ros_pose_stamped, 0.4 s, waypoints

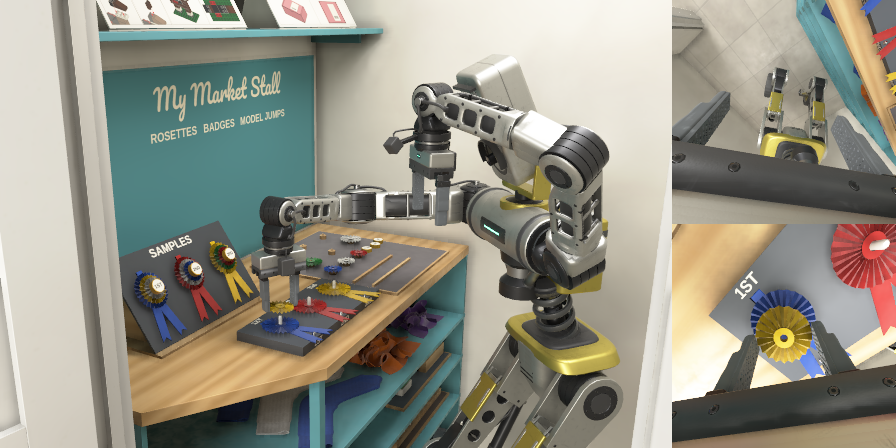R 569 -84 941, -1 0 -100, -95 -31 1, 58. L 313 135 1192, 0 0 -100, 0 -100 0, 110. Base. Camera 789 1346 1533, -23 -93 -27, -97 24 0
right_pose: {position: {x: 0.5691, y: -0.0842, z: 0.9412}, orientation: {x: 0.809, y: -0.588, z: -0.001, w: 0.002}}
right_gripper: {position: 0.0577}
left_pose: {position: {x: 0.3134, y: 0.1355, z: 1.1915}, orientation: {x: 1.000, y: 0.000, z: 0.000, w: 0.001}}
left_gripper: {position: 0.1100}
base: {forward: 0.0000, left: 0.0000, turn_left: 0.000}

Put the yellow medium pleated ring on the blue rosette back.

right_pose: {position: {x: 0.5702, y: -0.0822, z: 0.9367}, orientation: {x: 0.809, y: -0.587, z: 0.000, w: 0.001}}
right_gripper: {position: 0.0569}
left_pose: {position: {x: 0.3135, y: 0.1352, z: 1.1917}, orientation: {x: 1.000, y: 0.000, z: 0.000, w: 0.001}}
base: {forward: -0.0002, left: 0.0000, turn_left: 0.000}
